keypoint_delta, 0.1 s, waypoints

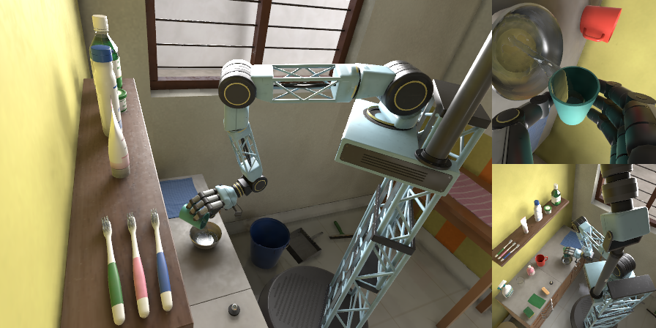R -86 870 862, -80 36 -48, -16 -90 -41, 62, tips 0 -45 176, 30 39 178, 0 40 178, -30 36 178. Camera 1787, 7 57 82, 99 -13 0

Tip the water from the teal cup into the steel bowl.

R507500494490480500508512499t500511498i500494499m500493499r500494499
